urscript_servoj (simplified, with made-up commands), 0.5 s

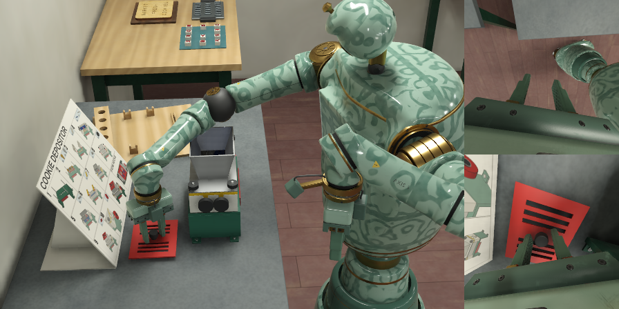R joints 79 16 -84 55 -134 97 85, 593 -140 25, -1 1 -100, -97 -26 1, 36. L joints 169 78 -134 130 164 -129 65, 312 348 327, -1 1 -100, -52 -85 0, 42. Torso joints 326. Base. Camera 733 1142 1125, -23 -80 -56, -96 29 -2
right: servoj([1.3714, 0.2808, -1.4623, 0.9673, -2.3414, 1.6896, 1.4828])
right: rq_move(171)
left: servoj([2.9496, 1.3592, -2.3348, 2.2686, 2.8539, -2.2563, 1.1322])
left: rq_move(157)
set_torso([0.326])
set_base([0.000, 0.000, 0.0000])

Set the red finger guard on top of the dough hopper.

right: servoj([1.4178, 0.3047, -1.4682, 1.0213, -2.3334, 1.7417, 1.4868])
right: rq_move(232)
left: servoj([2.9517, 1.3607, -2.3352, 2.2701, 2.8557, -2.2584, 1.1343])
set_base([0.000, 0.000, -0.0001])
